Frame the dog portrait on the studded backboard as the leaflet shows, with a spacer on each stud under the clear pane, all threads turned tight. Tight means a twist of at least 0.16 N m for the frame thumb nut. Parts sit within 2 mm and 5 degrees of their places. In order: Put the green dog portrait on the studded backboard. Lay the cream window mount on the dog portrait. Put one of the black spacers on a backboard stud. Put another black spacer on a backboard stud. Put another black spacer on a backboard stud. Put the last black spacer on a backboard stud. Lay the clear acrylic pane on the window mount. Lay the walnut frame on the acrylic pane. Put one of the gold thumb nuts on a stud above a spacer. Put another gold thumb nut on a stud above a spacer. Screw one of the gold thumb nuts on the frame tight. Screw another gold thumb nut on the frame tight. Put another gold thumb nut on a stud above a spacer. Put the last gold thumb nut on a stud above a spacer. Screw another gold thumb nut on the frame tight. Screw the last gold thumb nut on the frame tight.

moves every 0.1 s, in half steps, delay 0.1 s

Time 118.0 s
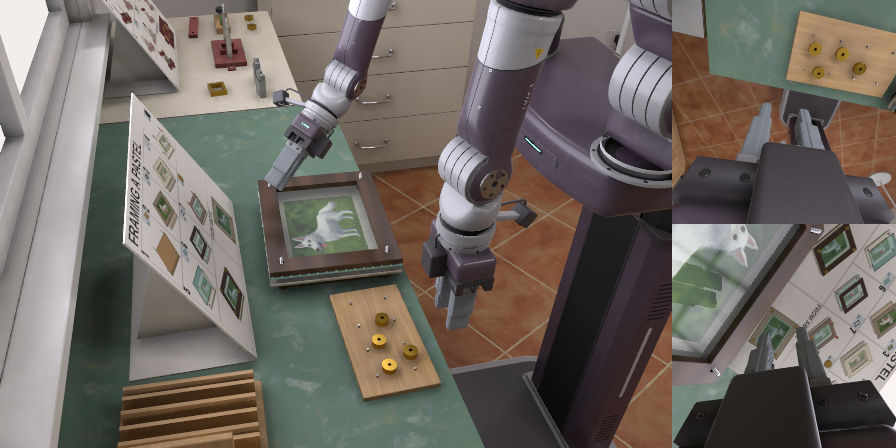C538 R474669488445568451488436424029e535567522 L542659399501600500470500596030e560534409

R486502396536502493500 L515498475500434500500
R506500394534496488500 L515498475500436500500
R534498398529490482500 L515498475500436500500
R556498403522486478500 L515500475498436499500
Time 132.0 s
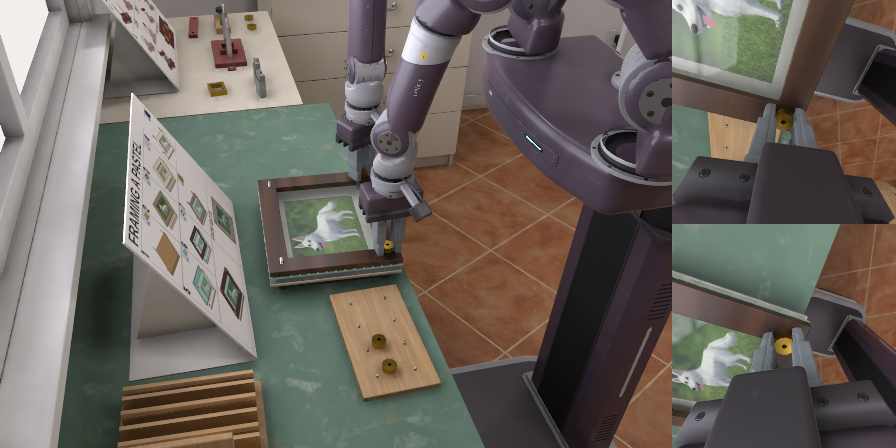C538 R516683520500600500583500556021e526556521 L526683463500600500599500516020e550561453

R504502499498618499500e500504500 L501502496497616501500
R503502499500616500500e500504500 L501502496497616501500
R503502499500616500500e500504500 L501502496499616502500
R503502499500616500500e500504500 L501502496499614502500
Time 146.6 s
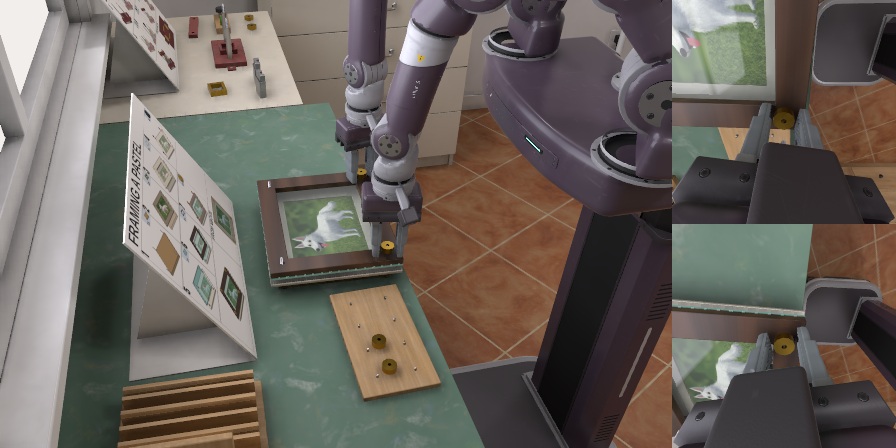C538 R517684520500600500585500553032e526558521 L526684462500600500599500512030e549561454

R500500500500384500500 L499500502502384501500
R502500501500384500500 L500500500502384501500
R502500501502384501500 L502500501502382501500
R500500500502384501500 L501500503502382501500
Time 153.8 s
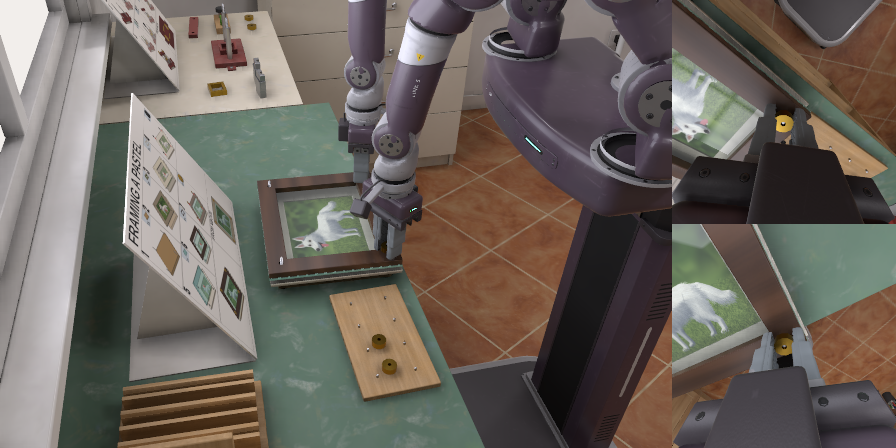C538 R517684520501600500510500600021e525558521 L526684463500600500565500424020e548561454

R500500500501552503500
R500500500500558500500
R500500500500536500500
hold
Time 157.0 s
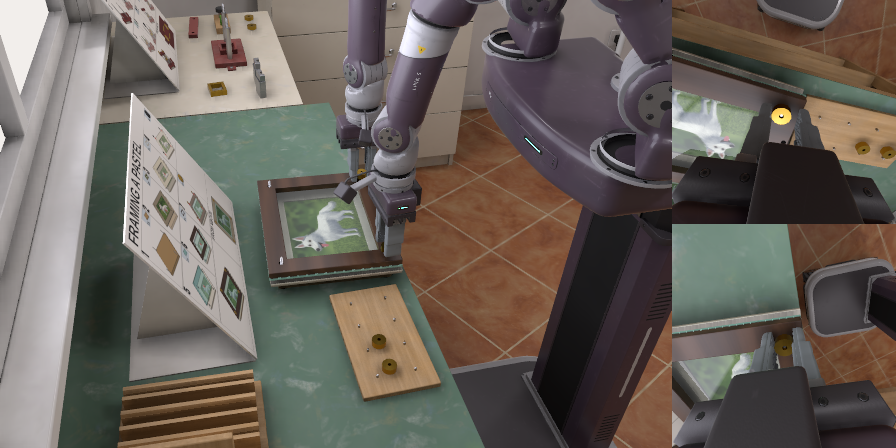C538 R517684520500600500599500516022e525558521 L526680462500600500530500404030e549557453

R501500498500520500500 L510482451499438497500
R501500498500508500510 L511486449499436497500
R501500498500504500508 L513488449499436497500
L513490454498438499500
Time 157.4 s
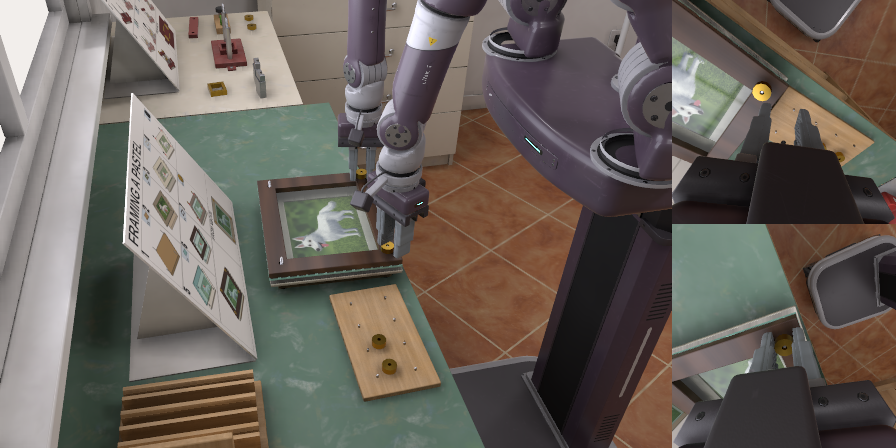C538 R517684520501600500600499501023e525558521 L528675453501600500564499423030e550552447

L510494472498460499500
L506496489
hold
hold
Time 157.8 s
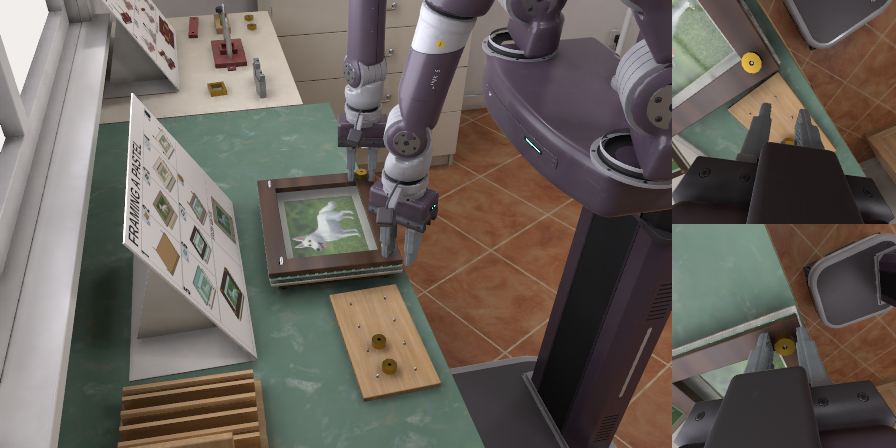C538 R517684520501600500600499499030e525558521 L529674447502600500584499446030e551550443

hold
hold
hold
hold
R501492498 L503498492500490500500
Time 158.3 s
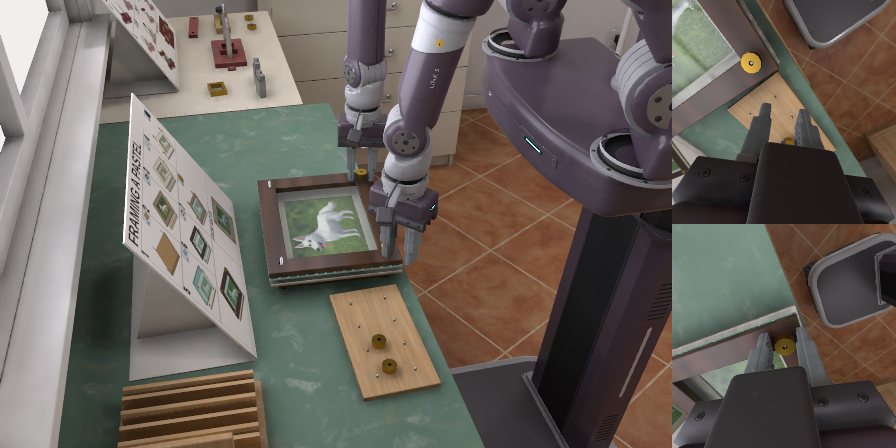C538 R517684520501600500600499499030e525558521 L529674447502600500584498445030e551550443

R501470498499498502500 L507494473500466500500e515500480
R501454492500488500500e510458495 L513490456500444500500e522496467
R499458478500468500500e514464484 L515486450500436500500
R494474462503450499500e508480471 L515486450499434497500
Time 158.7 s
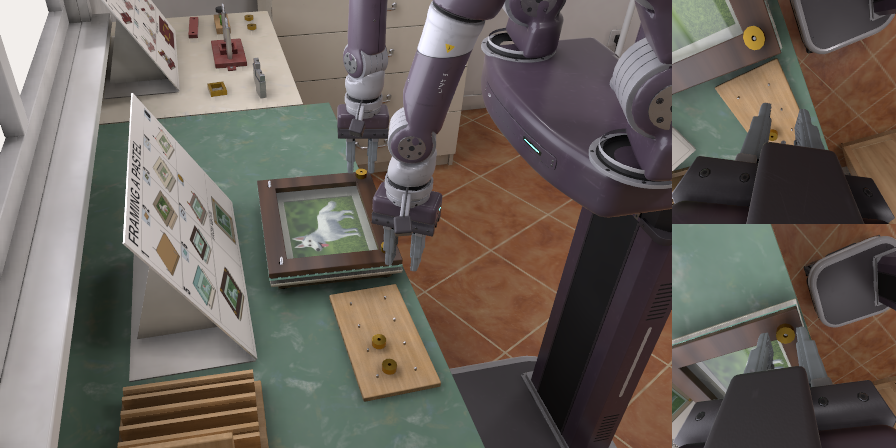C538 R516678519500600499600500505030e526553521 L531672441502600500596498471030e553550439

R491486446503436497500e513492454 L515490450499434497500
R491488427503426497500e514494439 L515488450498434499500
R494494411503430497500e513500430 L517488451498436499500
R501498397501436498500e510506425 L517486451498436499500
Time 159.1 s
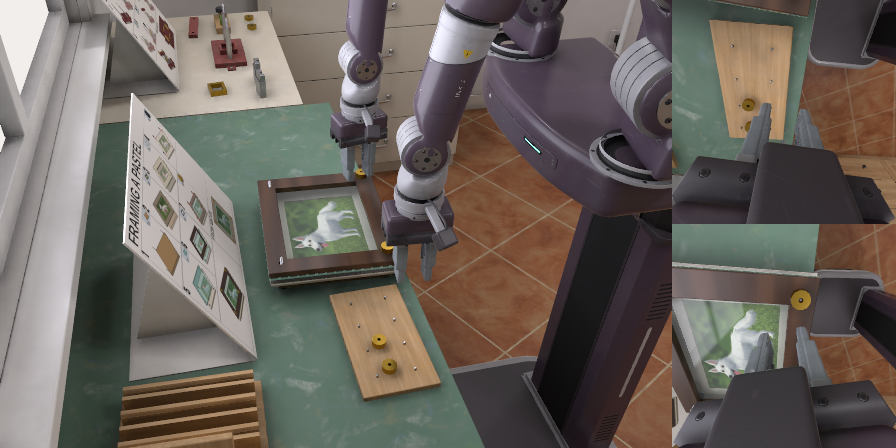C538 R514676507501600501589498547030e528550512 L533670431503600501598497518030e556547432

R504498387499438497500e515508423 L517488451498434499500
R507496384497440497500e519510424 L518488453498434499500
R507496384496440499500e520510427 L518488453498436499500
R507494384496438499500 L516486453498436499500
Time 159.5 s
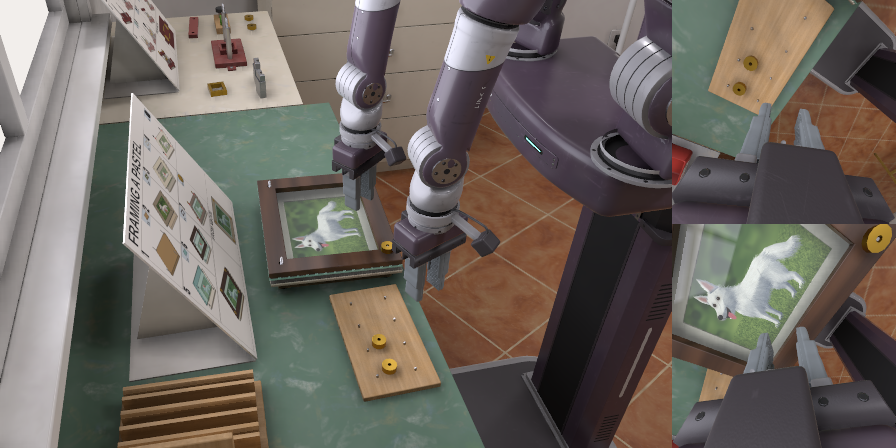C538 R515675484502600502560497580030e532551496 L537668421502600501579497561030e558545425

R507494384496436499500 L516486453498436499500
R507496384496436499500 L517488455498436499500
R509500385496436499500 L517488455498436499500
R512508388496436499500 L520486454498434499500
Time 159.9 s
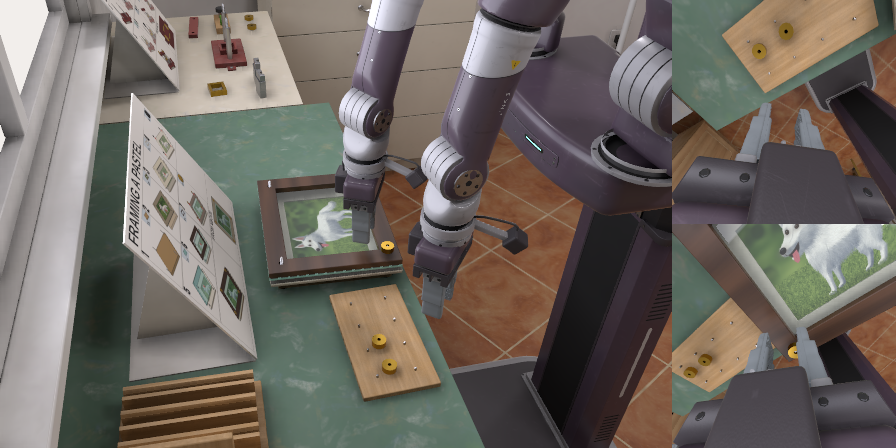C538 R516675461502600503519497598030e537554482 L540665411502600502543498590030e561542418

R515518393496436501500 L520486454498434499500
R515528399496434501500 L519488456498436499500
R511536409496434501500 L519488456498436499500
R509536417496434501500 L517486455496436499500
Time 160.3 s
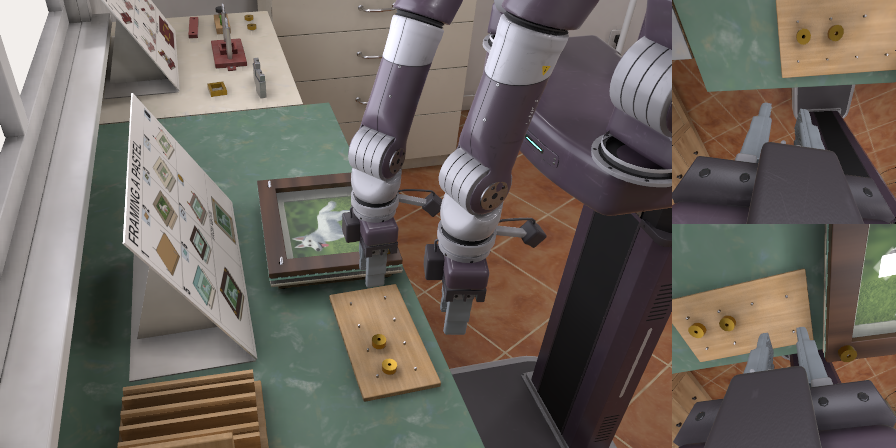C538 R518679439501600502473498596030e541562470 L544663401502600502496498600030e565540412

R507532422496436501500 L519486456496434501500
R508526431496442501500 L521486456497434501500
R510518446497452501500 L521486456499436502500e523496480
R508510465497468501500 L518488460498442499500e520496484
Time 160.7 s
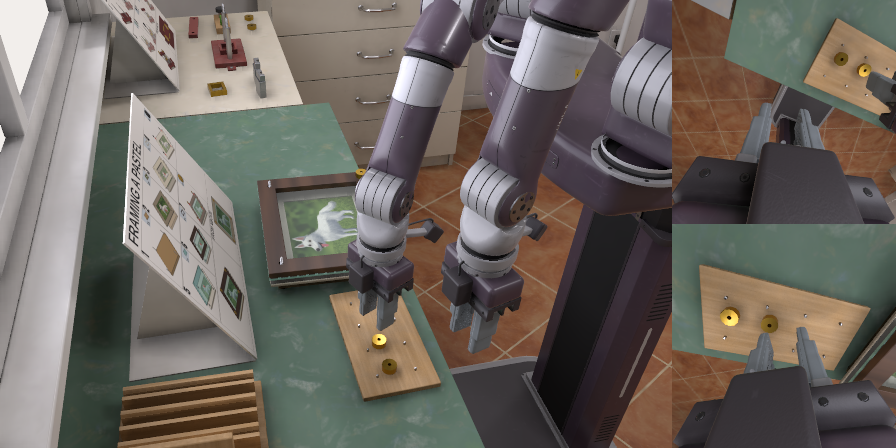C538 R520686423500600501435499576030e544574462 L547660391500600501450499587030e569539407

R504504482 L515490469498454499500e513498487
R501498496498496499500 L508492482498470499500e507496492
L504496493500484500500e504498495
R501500503 Le501500498
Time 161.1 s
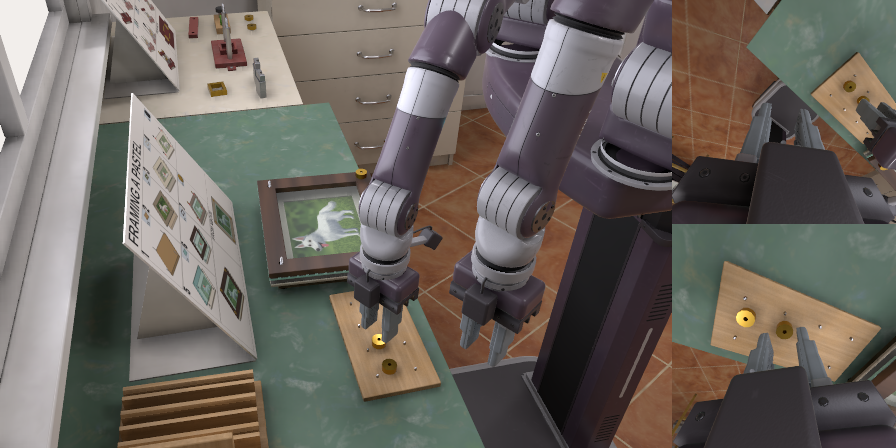C538 R520687420500600501427500568030e545578460 L550659385500600500427500568030e572538405

hold
hold
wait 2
R501498504 L503498505
hold
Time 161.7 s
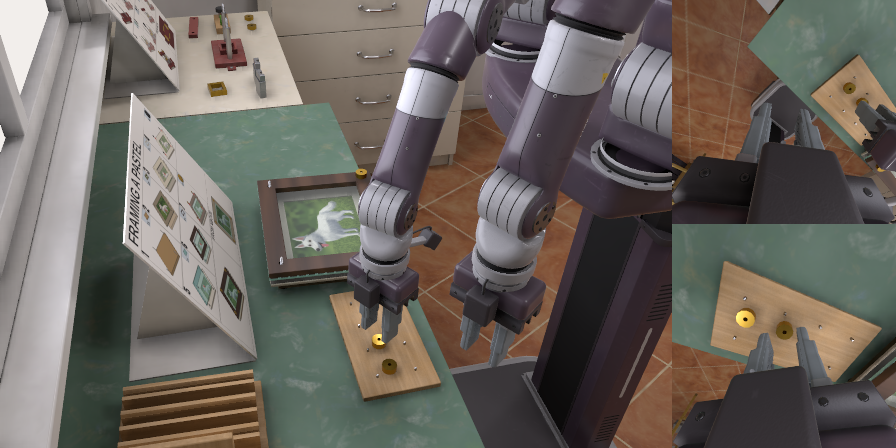C538 R520687420500600501427500569030e545578460 L550659385500600501426500568030e572538404

hold
hold
R503514503
R503530503497502501500
R503538503
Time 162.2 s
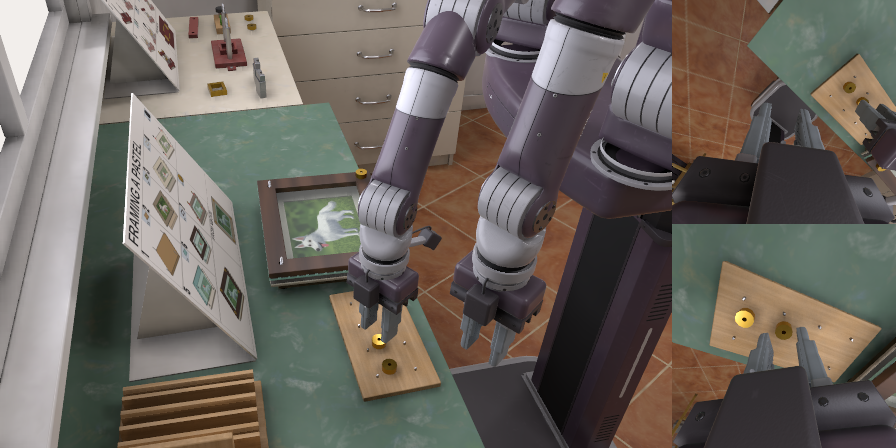C538 R520688420500600500427500569030e545579460 L550659385500600501426500568030e572538404

R502532501
R502518501500500500500
R501504503 L501496503
hold
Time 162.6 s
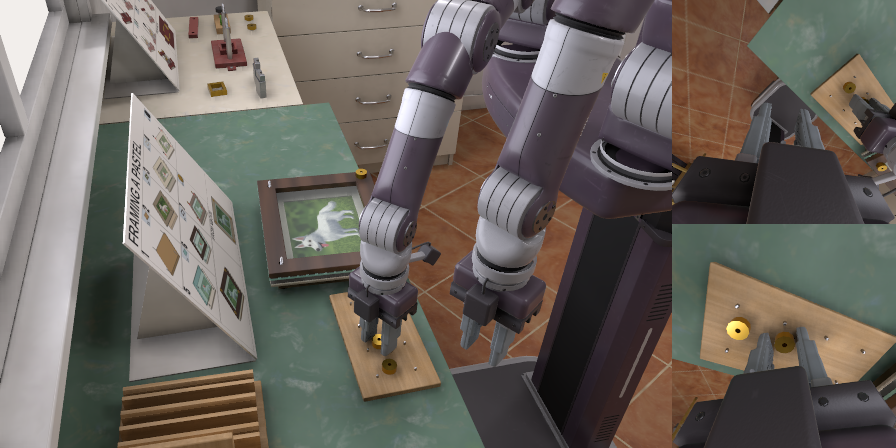C538 R520695420500600500428500569030e545585459 L550659385500600501426500568030e572538404

hold
hold
R502498501500500500470
hold
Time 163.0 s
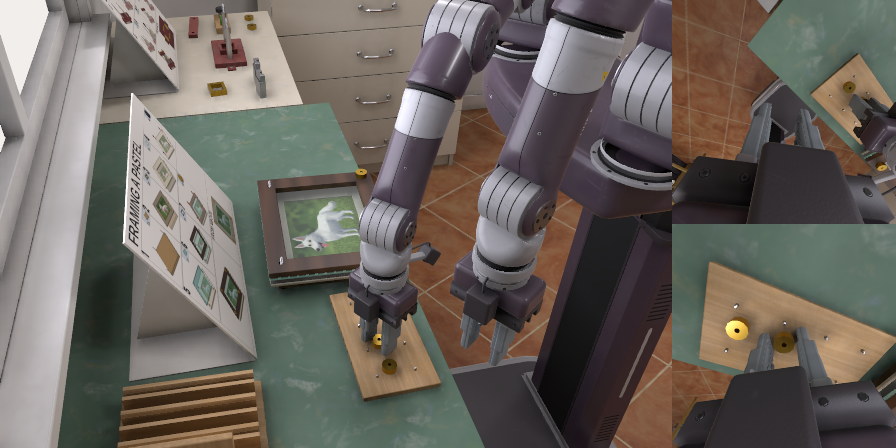C538 R520695420500600500428500569030e544585459 L550659385500600501426500568030e572538405

hold
R501498503
R501486504
R498466506500498500500
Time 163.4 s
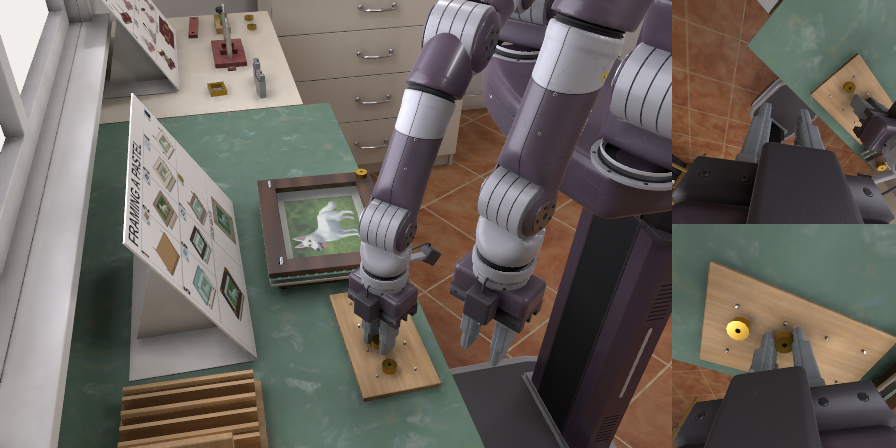C538 R520695420500600500428500569022e545585459 L550659385500600501426500568030e572538405

R487452521500490500500 L493506508498504499500
R468450546501478498500 L478520520498510499500
R452454568501468498500 L461536533500516500500
R444458580503464499500 L447552545500522500500
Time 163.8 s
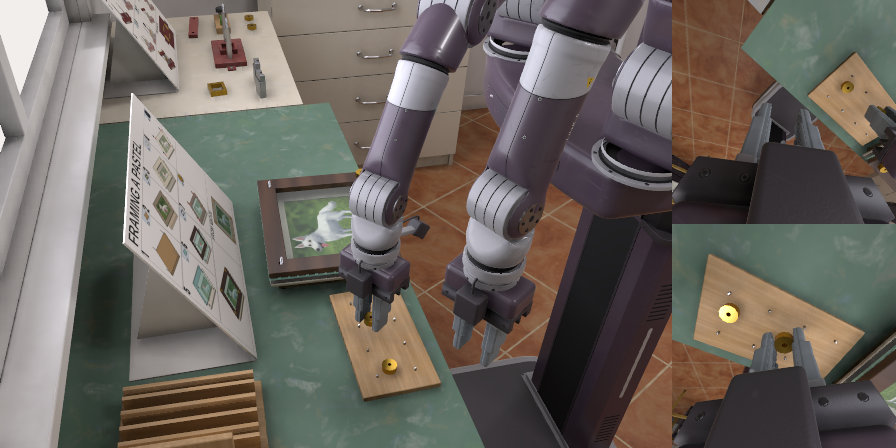C538 R516685426501600499421501561022e542576462 L547662387501600500430501571030e570539405

R442460586503462499500 L438560553500526500500
R444464587503460499500 L437564555499528502500
R447468590503460499500 L439564556501526503500
R447476594503462499500 L440564558501526503500
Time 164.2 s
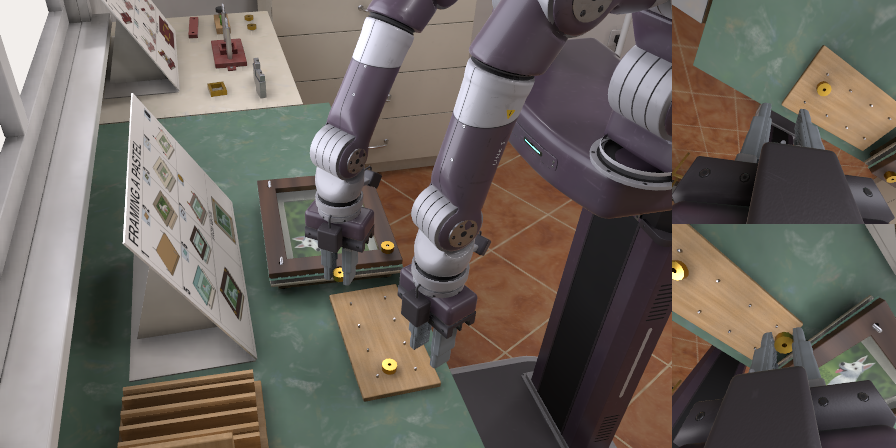C538 R504678443502600500407502537022e535567473 L534675397501600500444501583030e557550408

R449484597500462500500 L449554552499522504500
R450492599500462500500 L461540540499518504500
R452496600500462500500 L477524526501512504500
R456500601502462501500 L490510511
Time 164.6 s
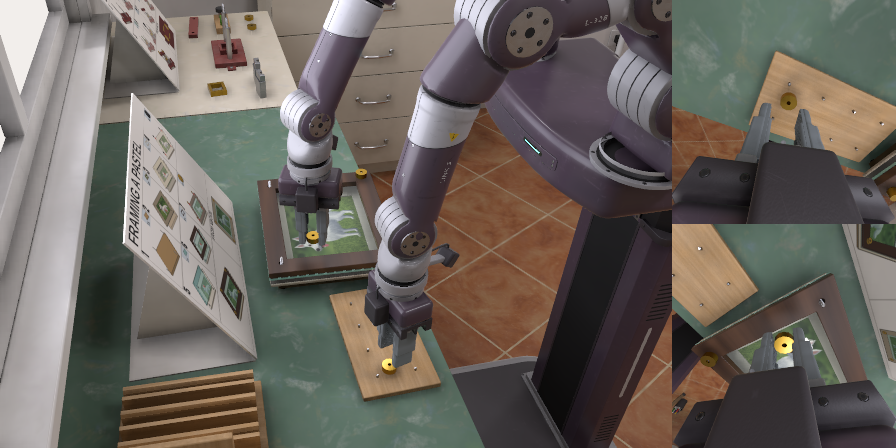C538 R493675462503600500401503511022e528562484 L524685407500600499457501590030e547561414

R456500601501462503500
R456500601499462502500 L502498501500500500500
R457500602499462502500
R459498604501462503500
